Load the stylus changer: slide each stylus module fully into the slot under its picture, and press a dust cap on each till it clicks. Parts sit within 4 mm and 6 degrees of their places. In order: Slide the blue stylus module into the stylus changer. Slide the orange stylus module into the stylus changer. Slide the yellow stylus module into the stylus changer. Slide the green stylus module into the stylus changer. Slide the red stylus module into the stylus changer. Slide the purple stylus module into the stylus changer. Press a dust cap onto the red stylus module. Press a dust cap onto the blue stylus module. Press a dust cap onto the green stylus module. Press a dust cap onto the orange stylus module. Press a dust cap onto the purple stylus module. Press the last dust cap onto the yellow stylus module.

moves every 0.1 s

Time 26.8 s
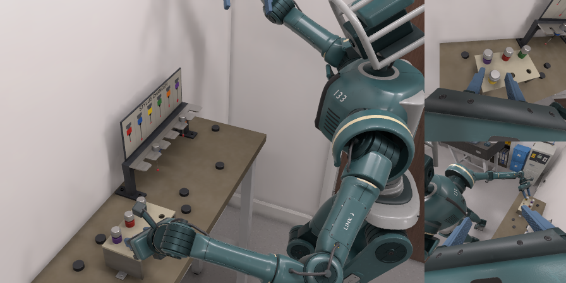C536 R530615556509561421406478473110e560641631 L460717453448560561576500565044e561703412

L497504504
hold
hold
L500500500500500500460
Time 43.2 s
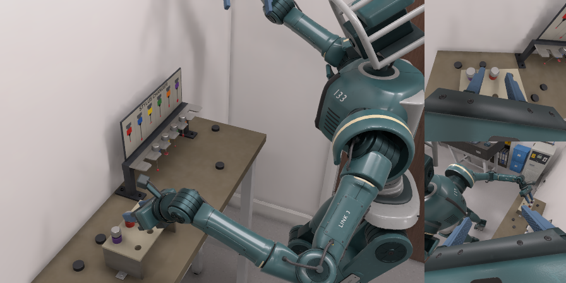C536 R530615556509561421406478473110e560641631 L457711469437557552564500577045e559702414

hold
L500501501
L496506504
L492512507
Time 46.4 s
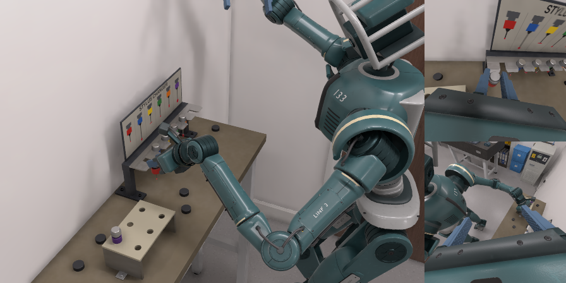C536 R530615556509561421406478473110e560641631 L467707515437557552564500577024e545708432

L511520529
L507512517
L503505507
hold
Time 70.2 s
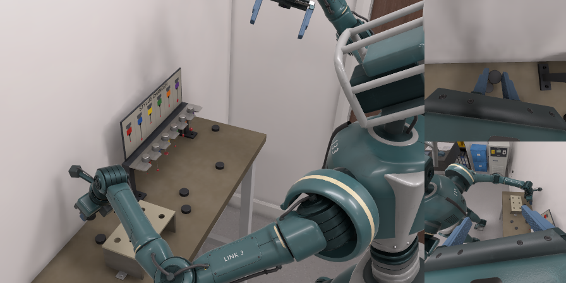C536 R544615524468561427405478523110e608641573 L426726485458584535564500577029e490698404

L531472534500510500500
L531472534500509500500
L532472534500509500500
L532473534500509499500
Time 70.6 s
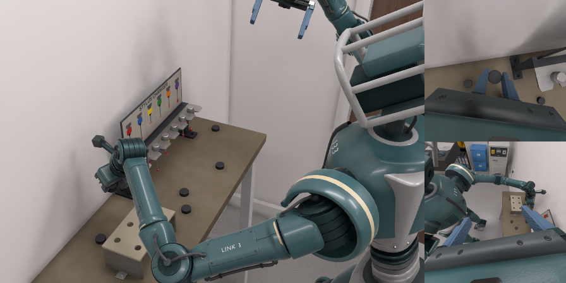C536 R544615524468561427405478523110e608641573 L438716497462584540573501569029e488695411

L532475535500509499500
L533478536500509500500
L535484536500509500500e502500528
L534490535500510500500e503501528
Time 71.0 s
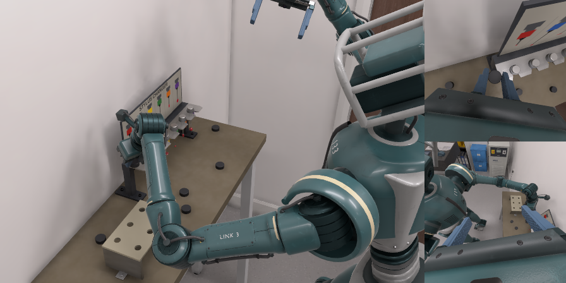C536 R544615524468561427405478523110e608641573 L454706514469584545582500557029e488693422

L528497529500509500500
L520501521500506500500
L510502511
L503501503501501500500
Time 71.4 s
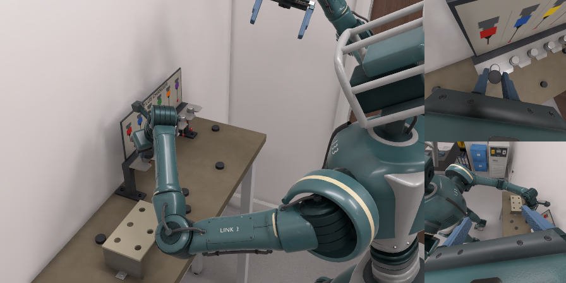C536 R544615524468561427405478524110e607641573 L461706521472584547586501551029e489693429

hold
hold
L497502506
L494504511
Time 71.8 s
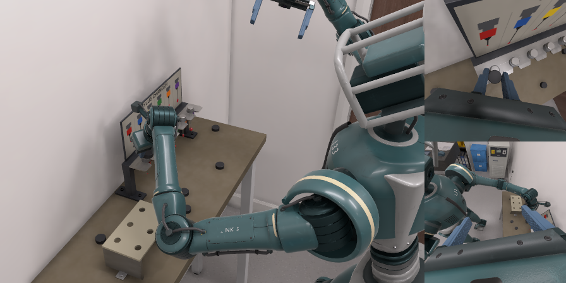C536 R544615524468561427405478523110e607641573 L461706522472583548586500550029e489694430

L493505511
L495506507
L498507504500500500500
L499508501
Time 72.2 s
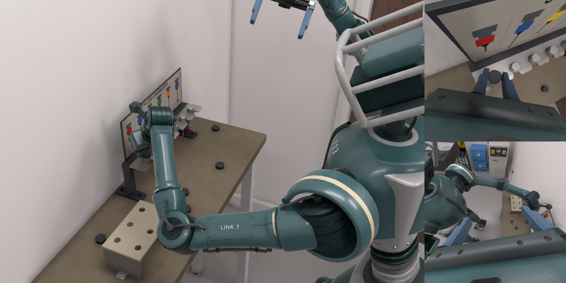C536 R544615524468561427405478524110e607641573 L459709526472584547586500550029e489694433

L500510500
L500512499
L500513500
L500518500
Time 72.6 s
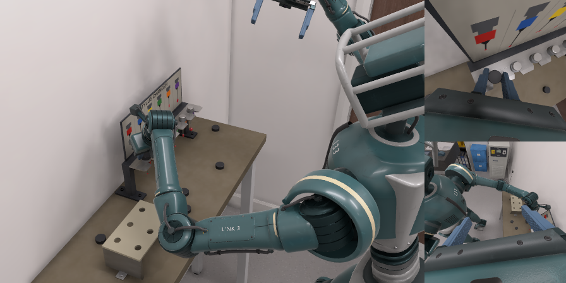C536 R545615524468561427405478523110e608641573 L459710526471582549586500550029e490695432

L500518500
L500517500
L500511500
L500505500
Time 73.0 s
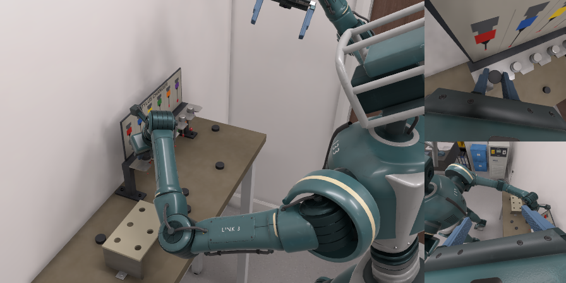C536 R545615524468561427405478524110e608641573 L459711526471582549586500550029e490695431

L500500500
L500496500
L500495500
hold
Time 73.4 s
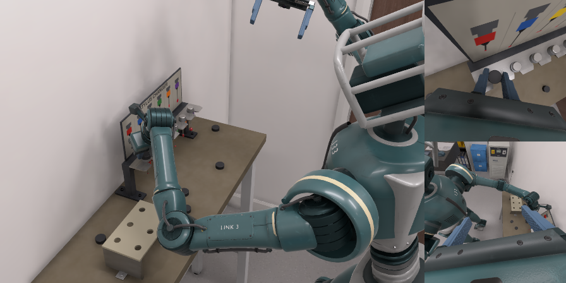C536 R544615524468561427405478524110e607641573 L459710526473584547586500550029e489694432

hold
L500499500
L500501500500500501514
hold
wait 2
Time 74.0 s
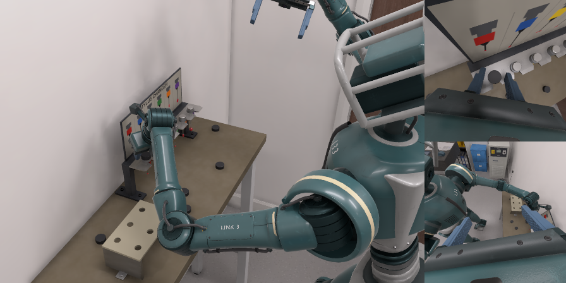C536 R544615524468561427405478523110e607641573 L459710526472584547586501550043e489694432

L500500498500500499506
L502491493
L502483485500499500500
L495486474498495498500
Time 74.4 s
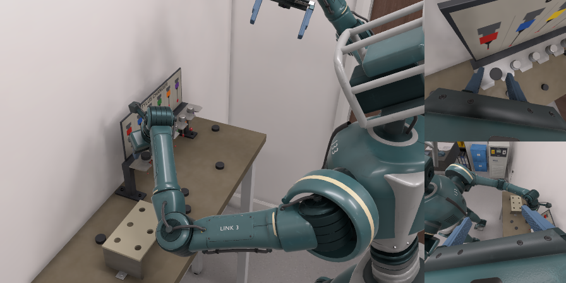C536 R544615524468561427405478524110e607641573 L459708524472584547586500550049e489693430

L485497464495490494500
L478507459493486492500
L475514458493484492500
L474520458493484492500
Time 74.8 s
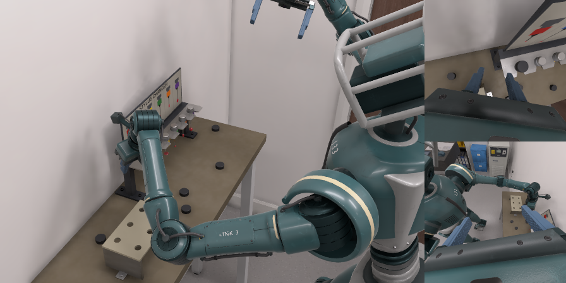C536 R544615524468561427405478524110e608641573 L451708506473590535575497566049e487691423

L474525458493485492500
L475530459493485492500
L475532461493485493500
L476535462493485493500e503508493
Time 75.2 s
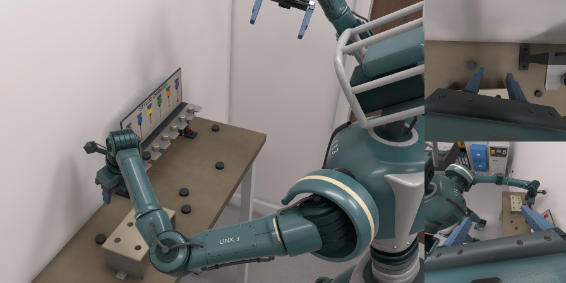C536 R544615524468561427405478524110e608641573 L440720489478595520558497581049e487692416

L478535464493486493500
L483530471494489494500
L487521480496492496500
L494511490498495498500
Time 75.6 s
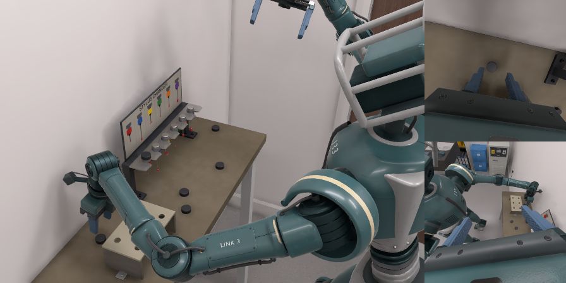C536 R544615524468561427405478524110e608641573 L432733477484598509543499590049e488695415

L498503497
hold
hold
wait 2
L499509500
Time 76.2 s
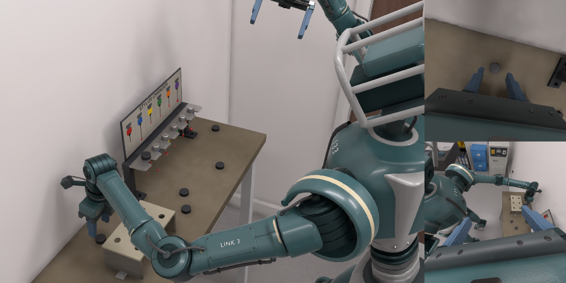C536 R544615524468561427405478524110e608641573 L432734476485598508542499591049e488695415

L498518500
L498522501
L498519501
L499516501
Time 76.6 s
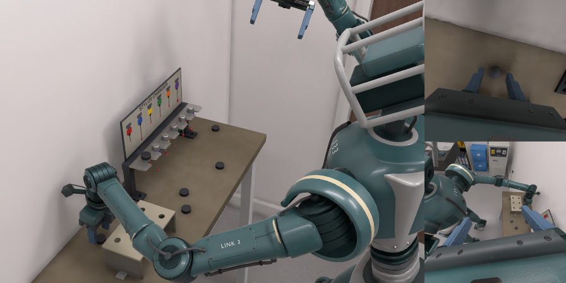C536 R544615524468561427405478524110e608641573 L431742476485599508542499591049e489697416

L499513500
L499508500
hold
hold
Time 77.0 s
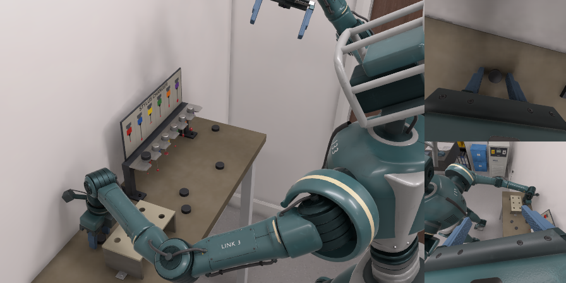C536 R544615524468561427405478524110e608641573 L430745476485598508542499591049e489698416

L500499499500500500460
L500499499500500500460
L500500500500500500460
L500500500500500500464
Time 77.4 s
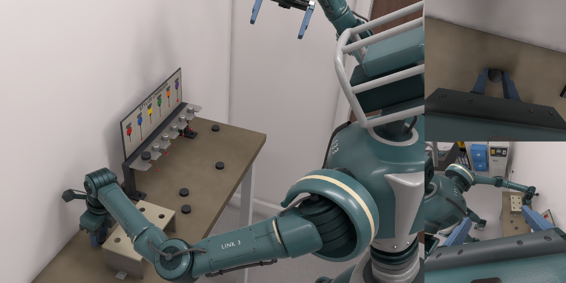C536 R544615524468561427405478524110e608641573 L430745476485598508542499591029e489698416

hold
hold
L500498500
L501488501500501500500
L502476503500502500500
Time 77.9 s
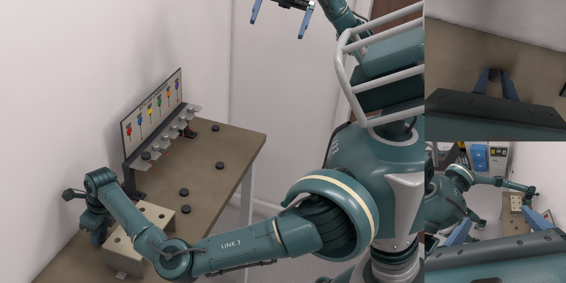C536 R544615524468561427405478524110e608641573 L430743476485598508542499591028e489697416

L509467511500504500500
L517463521500505500500
L524465529500506500500
L528469533500506500500
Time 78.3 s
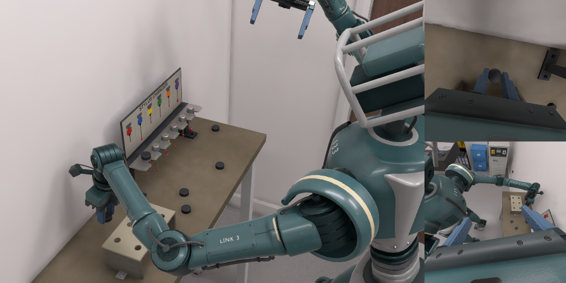C536 R544615524468561427405478524110e608641573 L437728484485598509548499588028e487693419

L529471534500505500500
L529472534499505499500
L529471534500506499500
L529471534500506500500e500483524
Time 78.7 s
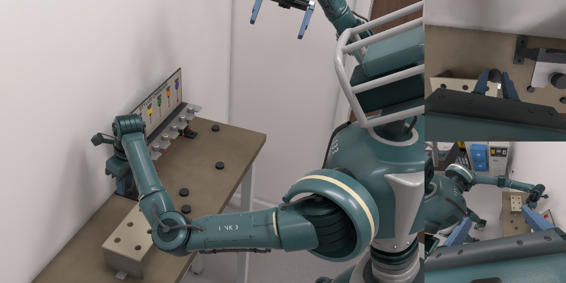C536 R544615524468561427405478523110e608641573 L449716498486598510555500583028e487689429

L529472534500506500500e499476521
L528473536500506500500e500472523
L527477539500506499500e504473528
L525483542500506500500
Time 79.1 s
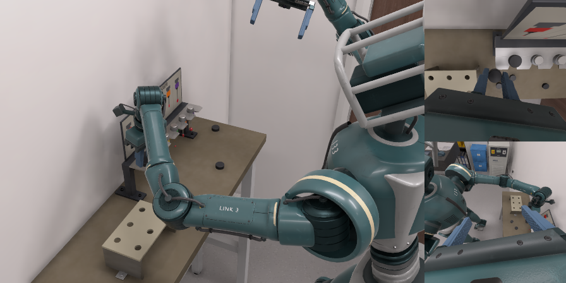C536 R544615524468561427405478523110e608641573 L461705513487599511563500578028e487678440

L521494545500506500500
L516505545501507500500
L509510536501506500500
L504511525
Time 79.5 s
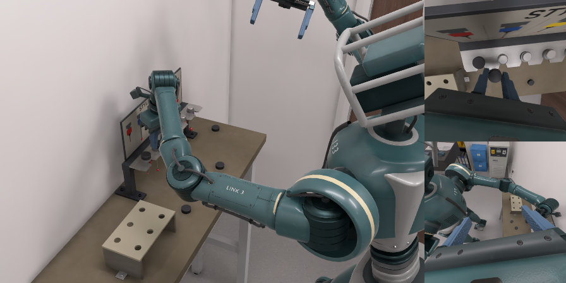C536 R544615524468561427405478524110e608641574 L468705530488599512569500572028e494673455

L501507512500502500500
L500503504
hold
hold
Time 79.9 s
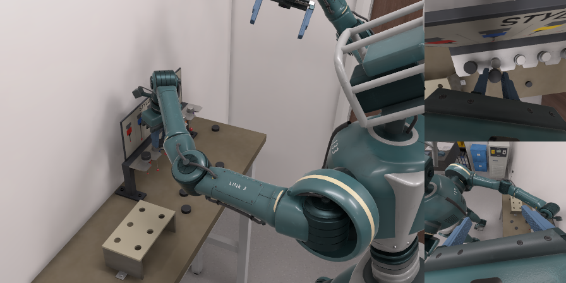C536 R544615524468561427405478524110e608641574 L469707535488599512571500571028e496673458

L495501504
L490503508
L490505509
L493506506
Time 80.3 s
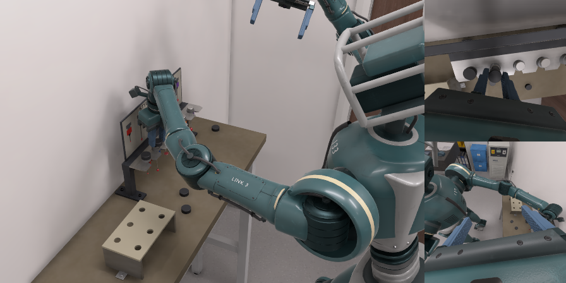C536 R544615524468561427405478524110e608641574 L466708537489599512571500571028e499671462

L496507504
L498507501
L500509500
L500512500
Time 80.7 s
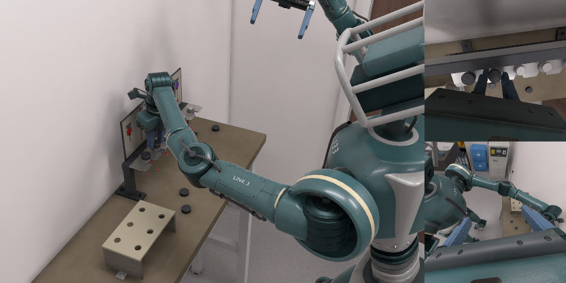C536 R545615524468561427405478523110e608641574 L464710538488598513571500571029e499671463

L501517500
L500518500
hold
L501516500499500499500
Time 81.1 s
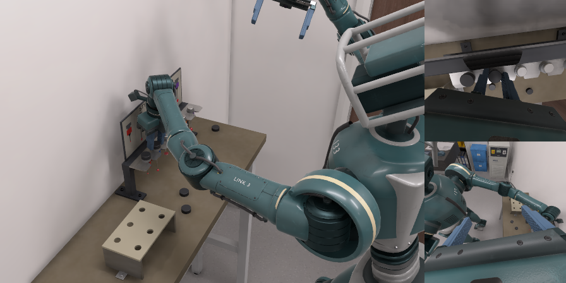C536 R545615524468561427405478523110e608641574 L464712538487598513571500571029e499672463

L501510500
L501504500
L501499500
L501495500
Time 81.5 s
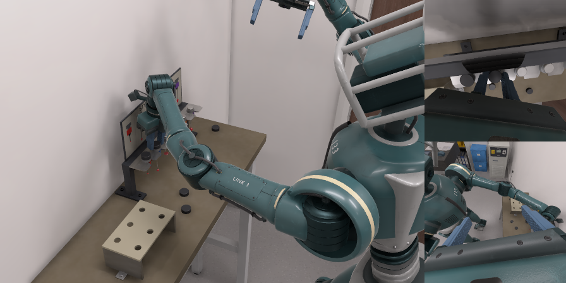C536 R544615524468561427405478524110e608641574 L464712538487598512571500571028e499672463

hold
L500496500
hold
hold
R495513499499503500460 L500498500
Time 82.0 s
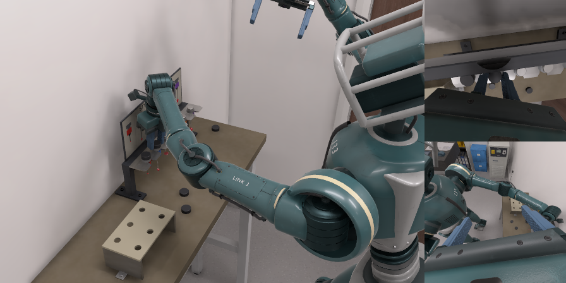C536 R544615524468561427405478524110e608641573 L465711538488599512571500571028e499672463

R488527499499507499460 L500500500500500500514
R482539500498510499460
R479546500498512499460 L501500499500500500514
R477550500498513498460 L501491497
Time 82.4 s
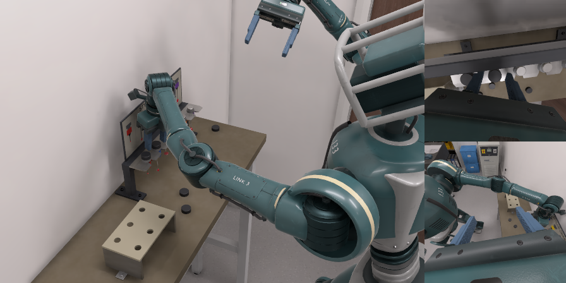C536 R537630524459559431409480537083e611650577 L465711538488598513571500571049e499672463

R477550499498513498465 L501481494
R477551499497513499500 L500476488504501503500
R477551500497513499500 L499478481507502506500
R477551500498513498500e508517503 L497482473510503509500
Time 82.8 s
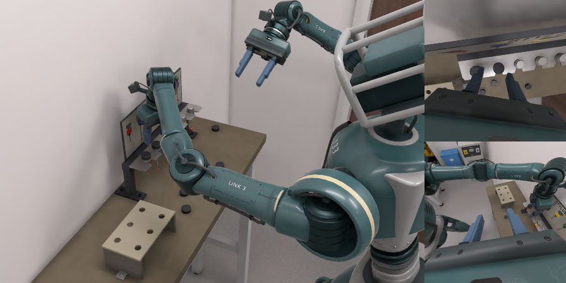C536 R527651524448558437417484554048e615661580 L465702533484597518572499570049e493672454

R477550500498513498500 L497485467512503510500
R477550500498514499500 L496486464514503511500e481521443
R477550500498514499500 L496485465514504511500
R478551500498513499500 L496485465513504511500
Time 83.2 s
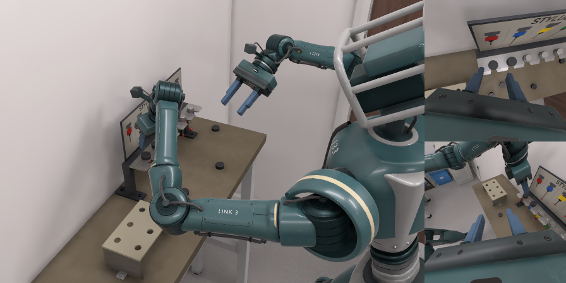C536 R517673523437557447430488570048e617668581 L464695519470588537575498566049e485679431

R478551500498513498500 L497485465513504511500
R478551501498513498500 L497485465513504511500
R478550501498513499500 L497485465513504511500
R478550501498513499500 L497484465513504511500
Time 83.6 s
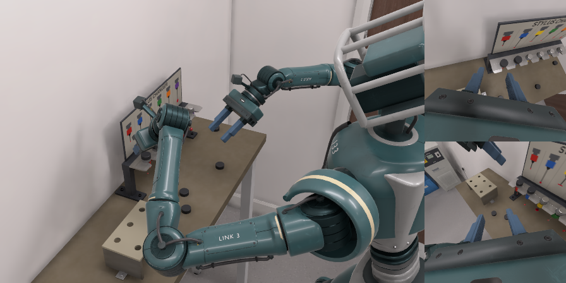C536 R507695523430557457444492582048e613676579 L463689504459573555579499561049e485683407

R478551501498514499500 L497485466512503510500
R477551501498514498500 L498488473510503508500
R478551501497513498500 L499491482507502506500
R478551502498513499500 L500495491504501503500
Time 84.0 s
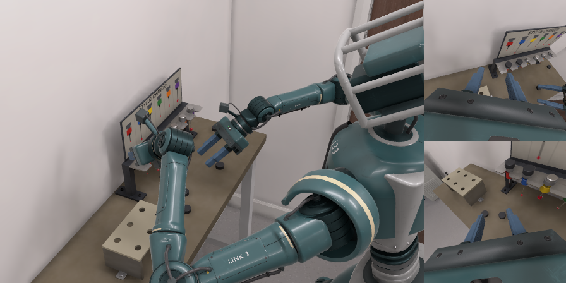C536 R498716523424557469460497592048e607687575 L462683492453558567582500557049e490683387

R479549502498513499500 L500498497501501501500
R483539501498511499500e488527484
R488528501499508499500e491518488
R494514501
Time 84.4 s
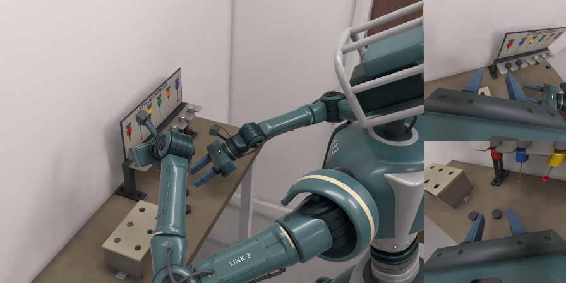C536 R490733524421557479475500597048e602698569 L462683491453557568582500557049e490683386

R498504501500502500500
R500500501
hold
R499501500
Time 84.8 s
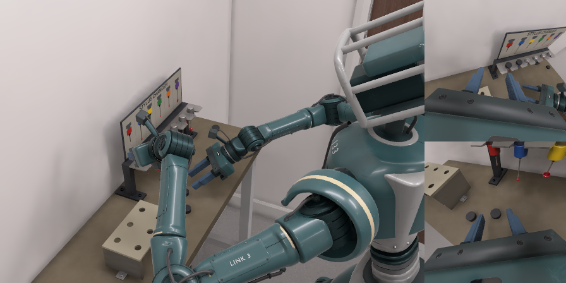C536 R490734524420557480476500597048e601699568 L462683491453557568582500557049e490683386

R494506498
R488512496
R486515495
R487515496
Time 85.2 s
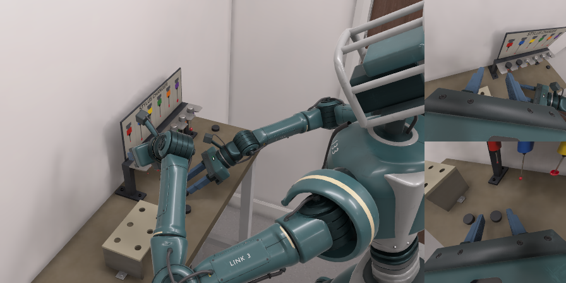C536 R486738523420557480476500597048e598701565 L462683491453557568582500557049e490683386

R491513497
R494511498
R497506498
hold
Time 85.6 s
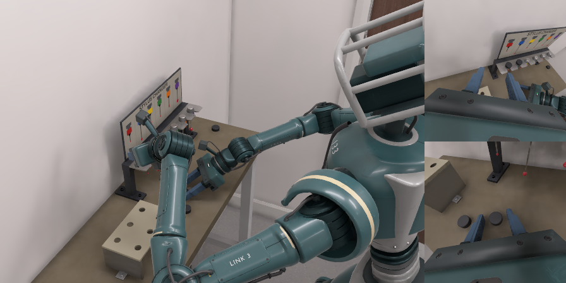C536 R483743521420557480476500597048e595703562 L462683492453557568582500557049e490683386

R500500500
R500500500500500500460
R500500500500500500460
R500500500500500500460
